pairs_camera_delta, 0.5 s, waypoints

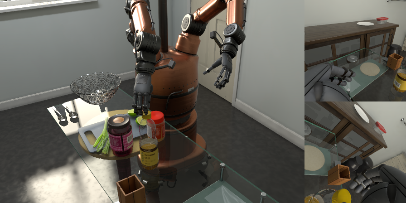R -20 23 901, 4 88 48, -24 47 -85, 29, tips 13 22 103, 18 61 105, 3 65 105, -10 68 102. L 226 -90 1050, -68 70 21, -29 -52 80, 81, tips 13 10 103, 18 -89 104, 3 -89 105, -11 -90 102. Camera 1445, -5 -87 -49

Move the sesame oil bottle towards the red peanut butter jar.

R: position x=+1 y=+13 z=+8 grip=+14 thumb thumb_x=+0 thumb_y=-10 thumb_z=+1 index index_x=+0 index_y=+6 index_z=+1 middle middle_x=+0 middle_y=+2 middle_z=+0 ring ring_x=+0 ring_y=+0 ring_z=+0 | L: position x=-32 y=+53 z=+5 rotation rx=-9.9 ry=-10.9 rz=+31.4
